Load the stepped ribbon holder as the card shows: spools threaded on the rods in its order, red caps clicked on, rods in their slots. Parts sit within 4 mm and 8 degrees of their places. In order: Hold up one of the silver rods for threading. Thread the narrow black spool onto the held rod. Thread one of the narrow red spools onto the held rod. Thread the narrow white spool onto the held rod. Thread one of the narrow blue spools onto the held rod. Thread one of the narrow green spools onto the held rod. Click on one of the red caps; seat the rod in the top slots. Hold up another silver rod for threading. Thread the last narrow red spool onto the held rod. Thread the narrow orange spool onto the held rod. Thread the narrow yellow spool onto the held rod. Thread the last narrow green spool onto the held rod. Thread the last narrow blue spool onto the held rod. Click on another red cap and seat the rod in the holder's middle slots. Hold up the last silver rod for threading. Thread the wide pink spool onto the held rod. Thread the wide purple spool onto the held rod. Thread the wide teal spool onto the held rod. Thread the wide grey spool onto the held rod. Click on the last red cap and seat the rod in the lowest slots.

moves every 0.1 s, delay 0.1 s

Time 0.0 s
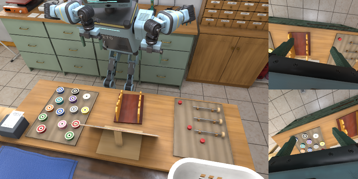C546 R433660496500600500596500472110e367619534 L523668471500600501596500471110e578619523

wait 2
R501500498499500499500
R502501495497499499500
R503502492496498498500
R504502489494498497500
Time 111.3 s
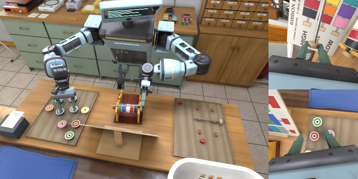C546 R409700397509587451402500482062e365670489 L510690399485541410500591542030e595659453

R505542502
R504540501500499500500
R503532501
R501523500
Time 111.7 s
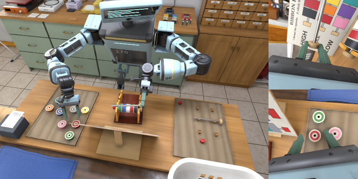C546 R411718398510587451402500481062e366678491 L510690399485541410500591542030e595659453

R500512500
hold
R500499500
hold
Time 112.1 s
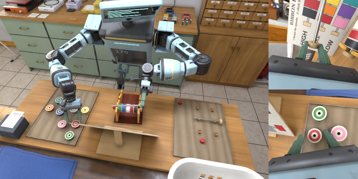C546 R412724398510587451402500481062e366681491 L510690399485541410500591542030e595659453

hold
hold
R500511499
R500522499
R500526500
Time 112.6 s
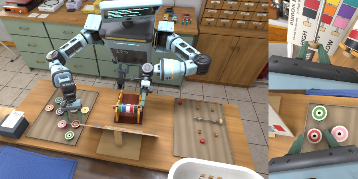C546 R412727398510587451402500481062e367681491 L510690399485541410500591542030e595659453

R499521500
R500512500
hold
R500500500
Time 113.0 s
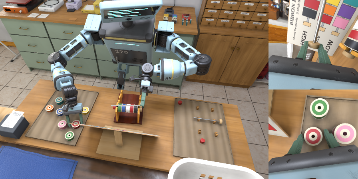C546 R412734398510587451402500481062e368685492 L510690399485541410500591542030e595659453

hold
R500500500500500500460
R500500500500500500460
R500500500500500500460
R500500500500500500490
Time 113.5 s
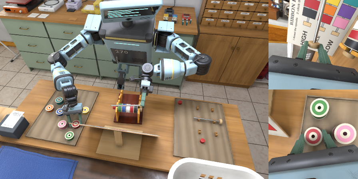C546 R412735398510587451402500481051e368685492 L510690399485541410500591542030e595659453

R500500500500500500490
R500500500500500500490
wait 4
R500488500
R502476500500501499500e497487498
R506468501503504493500
R511467502506506486500
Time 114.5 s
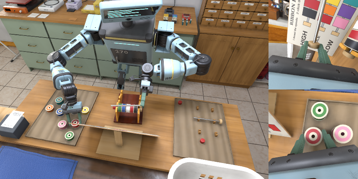C546 R412729398510587451402501481050e367683491 L509690399485541410500591541030e595659453

R516472502508508479500
R520478502510510475500
R521481502511511474500
R522480501510511474500
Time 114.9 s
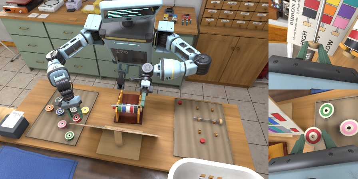C546 R418717399529587460405530495050e368680490 L510690399485541410500591542030e595659453

R521480502510511474500
R520480502510510474500
R520479501510510474500
R520478500510511474500
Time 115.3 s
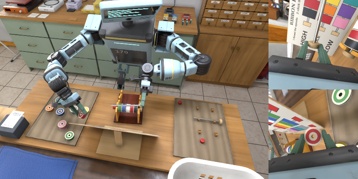C546 R428708400556576466424563517050e369682489 L510690399485541410500591542030e595659453

R520479500510511474500
R519478500510511474500 L499500500
R519478500510510474500 L491500500
R519478500510510474500 L482499501
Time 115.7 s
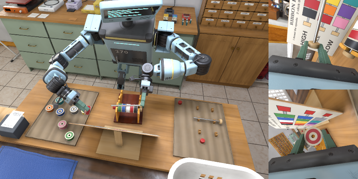C546 R436699400576556466458582540050e370687490 L509690399485541410500591542030e595659453

R522480500510510476500 L477499501
R525482500508509479500 L477500500
R525489499504505487500 L481500500
R521496499 L485500500
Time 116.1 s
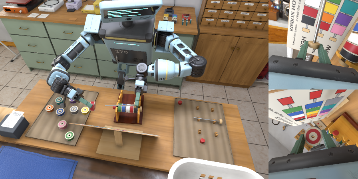C546 R446690400586532461495583556050e372693491 L501690399485541410500591542030e586660448

R513499500500500499500 L491500500
hold
hold
hold
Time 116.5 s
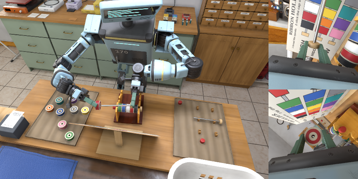C546 R452688400587528460500582557050e374694490 L496690399485541410500591542030e582660446

R500500500
L498499501
L497499501
L496499501
L495500500
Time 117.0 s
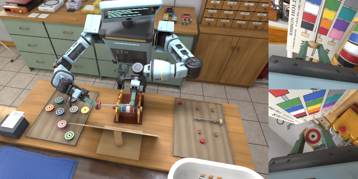C546 R452688400587529460499582557050e374694490 L496690399485541410500591542030e581660446

L495500500
L495500500
L495499500
L496500500
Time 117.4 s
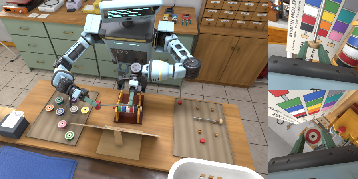C546 R452688400587529460499582557050e374694490 L493690399485541410500591542030e579660445

L498500500
hold
L500499500
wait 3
L489500500e488497496
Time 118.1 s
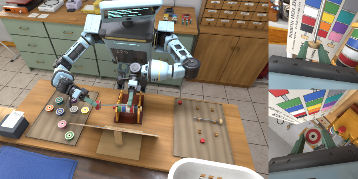C546 R452688400587529460499582557050e374694490 L493690399485541410500591542030e578660445

Re498497500 L476500500
L467500500
L464499500
L464502500
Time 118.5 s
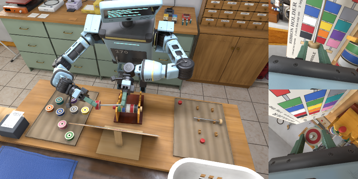C546 R452688400587529460499582557050e373693490 L482690399485541410500591542030e569659443

L465500500
L470500500
L478500500
L489500500
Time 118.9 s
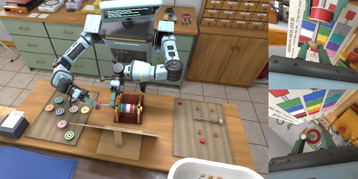C546 R452689400587529460499582557050e373693490 L468690399485541410500591542030e554661441

L497499500
hold
hold
R500500500500500500512
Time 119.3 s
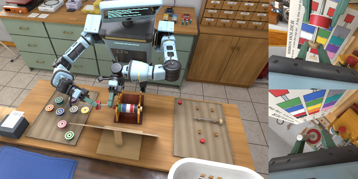C546 R452688400587529460499582557050e373693490 L466690399485541410500591542030e551661441

hold
R500500500
hold
hold
